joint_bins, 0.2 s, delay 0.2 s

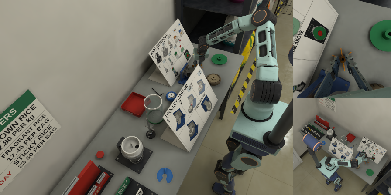R joints 72 61 52 103 -87 44 80, 497 -352 901, 21 -25 -94, -80 -60 -2, 23. Torso joints 442. Base. Camera 62 763 2046, 42 -46 -78, -84 -53 -13

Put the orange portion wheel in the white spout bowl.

138 112 144 138 141 134 119 35 126 128 128 128
